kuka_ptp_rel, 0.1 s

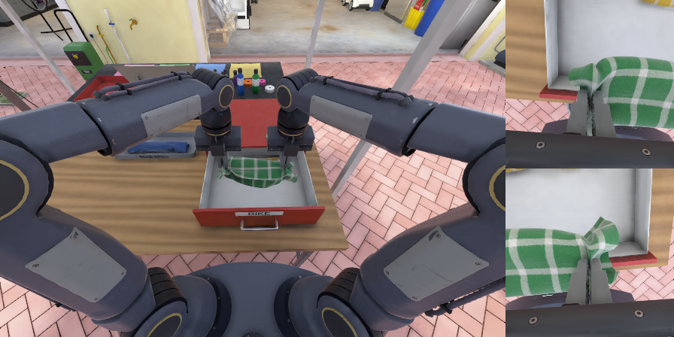R joints -32 17 -2 95 -18 79 34, 398 -96 276, 0 -1 -100, 1 -100 1, 2. L joints -39 18 -9 94 -16 80 34, 397 84 277, 0 3 -100, 1 -100 -3, 5. Torso joints 465. Base. Head 0 52. Camera 48 -3 693, 62 0 -78, 0 -100 0

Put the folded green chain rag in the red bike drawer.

R: PTP_REL {A1 -0.05, A2 0.05, A3 0.02, A4 -0.04, A5 -0.01, A6 0.02, A7 0.06}
R: GRIP(5.3)
L: PTP_REL {A1 0.04, A2 -0.05, A3 -0.02, A4 0.04, A5 0.01, A6 -0.02, A7 -0.06}
L: GRIP(0.0)
SET_base({forward 0.0, left -12.1, turn_left 0.05})
